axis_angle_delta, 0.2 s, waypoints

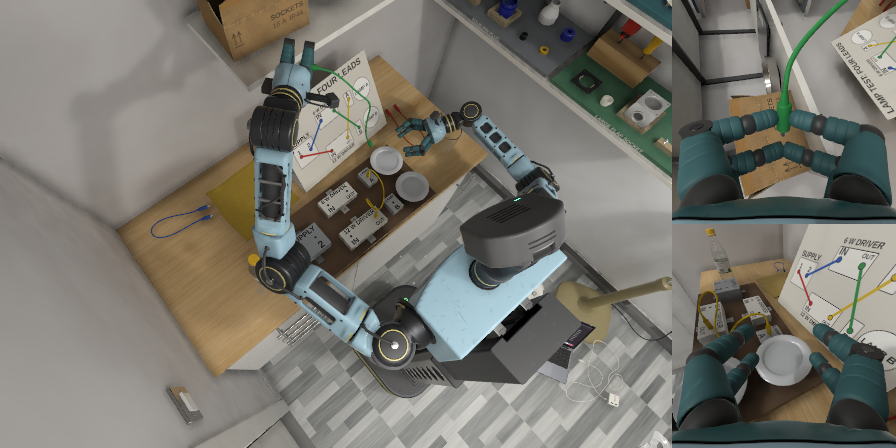R 510 -275 153, 39 86 -34, 91 -42 -2, 60, tips 19 -38 131, 19 38 131, -19 38 131, -19 -38 131. L 591 41 656, 63 -71 -31, -14 29 -95, 7, tips 19 11 108, 19 -12 109, -19 -6 107, -19 6 107. Base. Camera 104 354 1260, 27 -23 -94, -63 -77 0

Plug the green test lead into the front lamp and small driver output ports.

right position: 0.0 0.0 0.0; gripper: 6.0; thumb: 0.0 0.0 0.0; index: 0.0 0.0 0.0; middle: 0.0 0.1 0.0; ring: 0.0 0.0 0.0
left position: 0.0 -0.1 0.1; rotation: -0.96 -0.24 -0.12 0.2; gripper: 0.0; thumb: 0.0 -0.4 -0.2; index: 0.0 0.7 -0.4; middle: 0.0 0.5 -0.3; ring: 0.0 -0.5 -0.4
base: 0.0 0.0 0.0
